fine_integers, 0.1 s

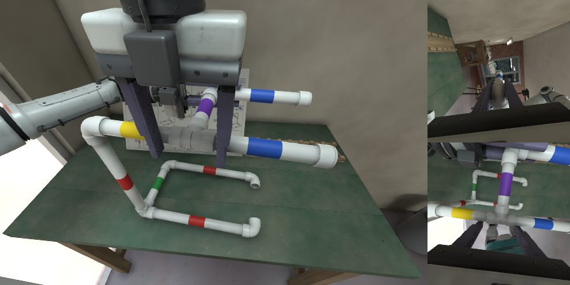R 326 -7 351, 0 0 -100, -35 -94 0, 88. L 482 -120 355, -32 -95 1, 0 1 100, 33. Base. Head -10 44. Camera 151 -14 535, 71 -12 -69, -17 -98 0
32606,-663,35095,30870,-5626,-69,8819,48213,-11970,35458,15459,-2553,-2603,3255,0,0,0,-1743,7667

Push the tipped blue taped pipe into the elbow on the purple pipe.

32907,-715,35096,30859,-5658,-22,8819,47649,-11869,35499,15421,-2563,-2577,0,6,-1,0,-1740,7663
